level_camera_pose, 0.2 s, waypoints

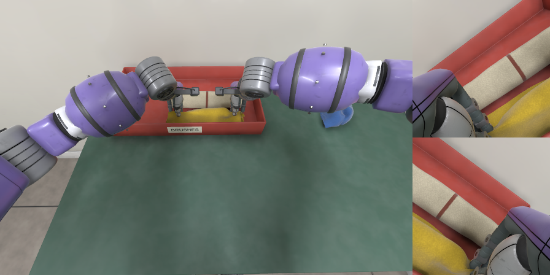R 96 451 416, 0 100 -5, 0 5 100, 0, tips 16 37 125, 21 51 126, 6 51 125, -13 47 122. L -92 452 415, 0 100 -5, 0 -5 -100, 0, tips 15 -35 125, 21 -49 125, 5 -50 126, -13 -47 122. Base. Head 0 56. Camera 547, 0 83 56, 100 0 0
R524613354500600495500505600000t500500500i500500500m500500500r500500500 L477613354500600495500495400000t500500500i500500500m500500500r500500500 B500500500 E500500

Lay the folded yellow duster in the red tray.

R524614355500600494500506600000t505539478i497476487m499490495 L477614355500600493500493400000t506459479i497524487m500513493
